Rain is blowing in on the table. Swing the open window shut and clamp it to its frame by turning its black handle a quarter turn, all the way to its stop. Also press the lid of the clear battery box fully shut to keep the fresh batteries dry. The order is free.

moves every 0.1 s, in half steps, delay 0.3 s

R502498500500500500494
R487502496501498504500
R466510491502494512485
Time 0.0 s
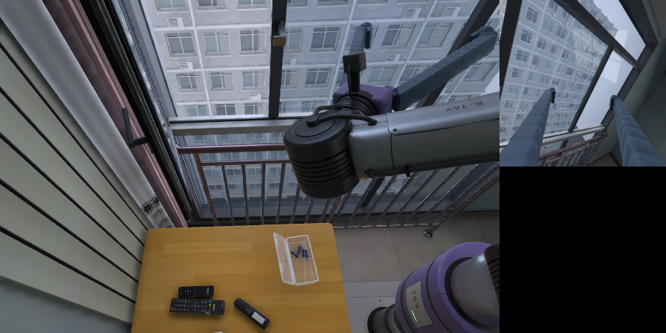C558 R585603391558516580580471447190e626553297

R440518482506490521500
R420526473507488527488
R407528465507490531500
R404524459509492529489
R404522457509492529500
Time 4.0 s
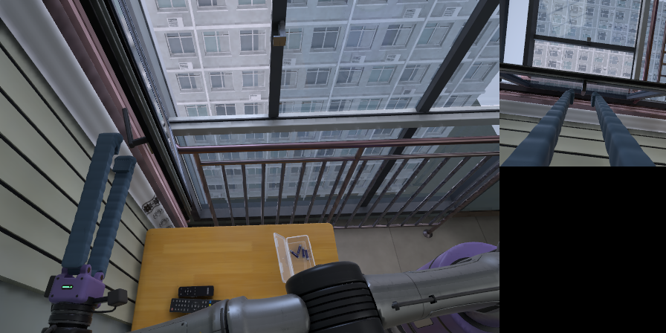C558 R425643351500500600500600500060e530631267

R502498510500500500494
R505498544
R507498580500500500482
R507496592
R505498576498500500500
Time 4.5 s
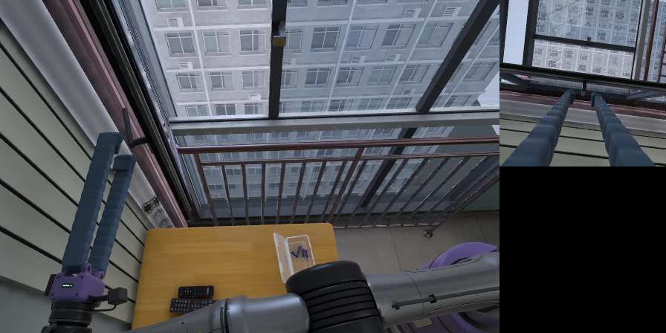C558 R425643354500499600500600501054e531629269

R503498540
hold
hold
R504496497500500500460
R502496502
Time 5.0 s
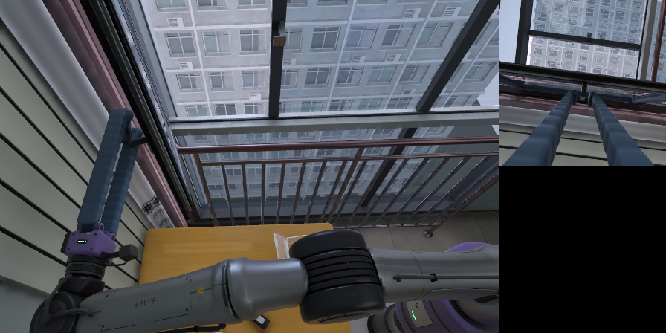C558 R426644370501500600500600500040e531625277

hold
hold
R508496501
R527496506
R553496514500498500500
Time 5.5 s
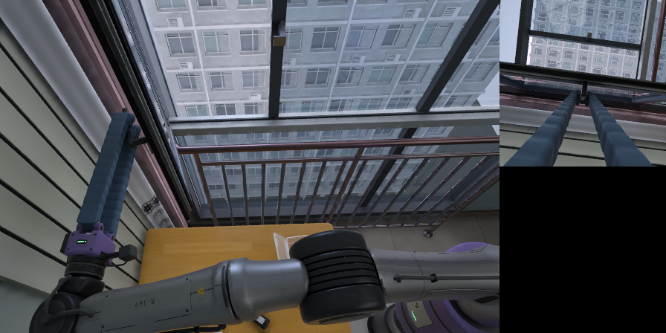C558 R426644370501500600500600500015e531625277

R583494525
R599494534
R600494542494506499500
R597494549496506501500
R597494559
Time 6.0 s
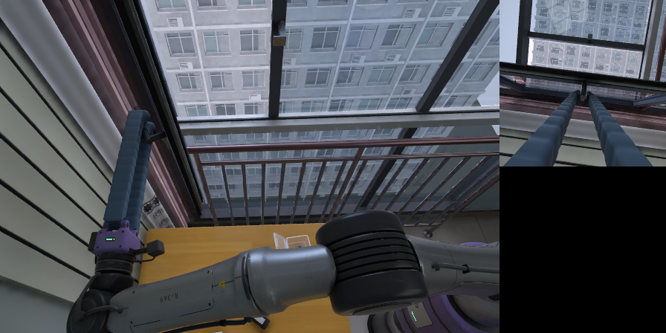C558 R439644373496498600500600502015e544606280

R596494567498506500500
R587494573
R580494578498504498500
R575494585
R570494590
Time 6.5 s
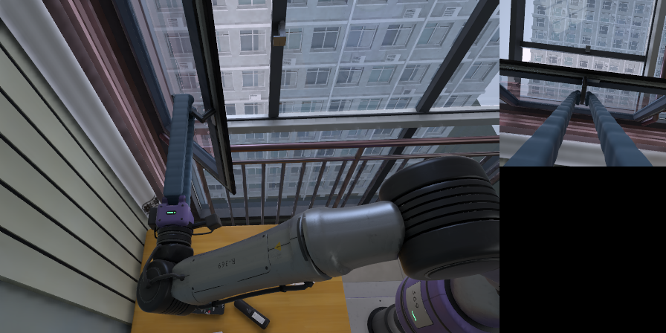C558 R463644387494499600500600501015e560587287

R563494597498506500500
R555494598
R546494604500504500500
R538492605500504500500
R528492599
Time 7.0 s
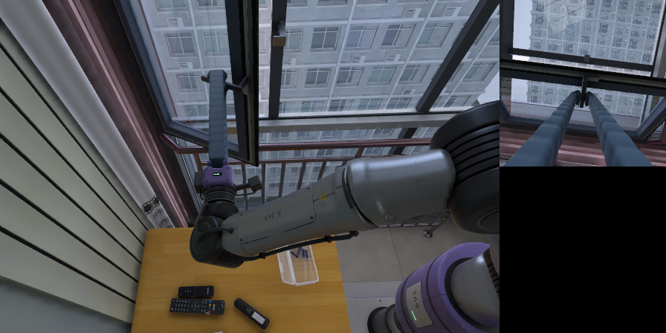C558 R480644408492500600500600500015e573577298

R519492588
R510492571500504500500
R503492556
R499492545
R499492541
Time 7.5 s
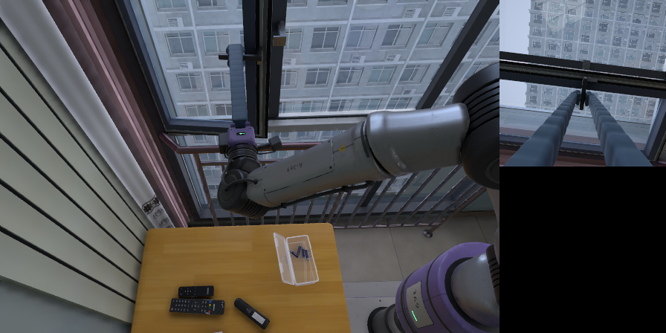C558 R489644431492500600500600500015e578574310

R496492527
hold
hold
R498500512503500491500
R501506508503500481500
